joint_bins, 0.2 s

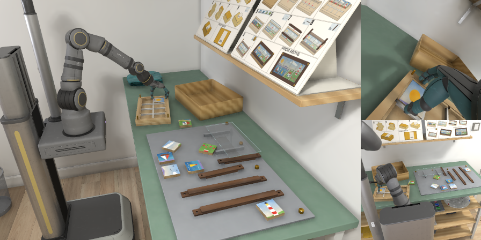R joints -62 15 -40 120 -11 11 49, 481 185 45, 3 21 -98, 99 -14 0, 62, tips 13 0 105, 18 74 105, 2 75 105. Torso joints 438. Base. Camera 276 -1254 631, 19 87 -45, 97 -23 -3

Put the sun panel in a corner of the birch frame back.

126 127 126 129 127 129 129 216 128 128 128 128 132 128 129 132 128 128 128 128 128
